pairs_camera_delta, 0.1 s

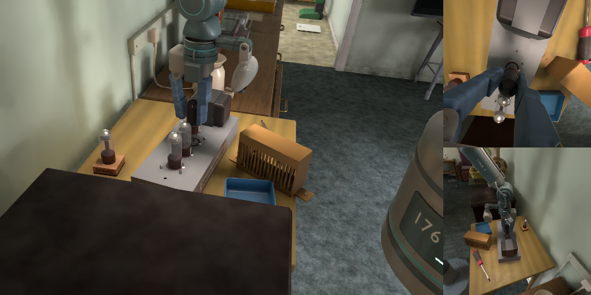R -50 -66 805, -6 83 56, 95 22 -23, 27. Base. Camera 519, 7 -83 -56

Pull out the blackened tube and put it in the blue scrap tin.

position x=+0 y=-8 z=-5 grip=-27 | base forward=+0 left=+0 turn_left=+0.0
